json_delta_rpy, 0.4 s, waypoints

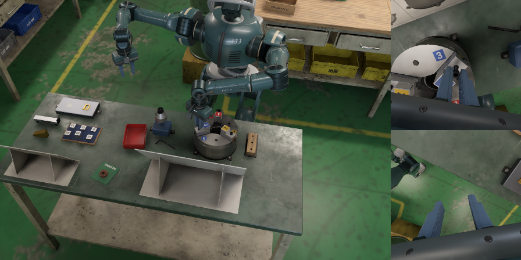R 350 -391 208, 1 0 -100, 81 -59 1, 42. L 462 45 163, -1 1 -100, -28 -96 -1, 11. Base. Camera 1416 486 1326, -59 -29 -75, -44 90 1

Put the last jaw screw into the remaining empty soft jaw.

{"left": {"position": {"x": 0.1, "y": 0.2, "z": -13.1}, "grip": 0.00}, "base": {"forward": 0.1, "left": 0.1, "turn_left": 0.0}}
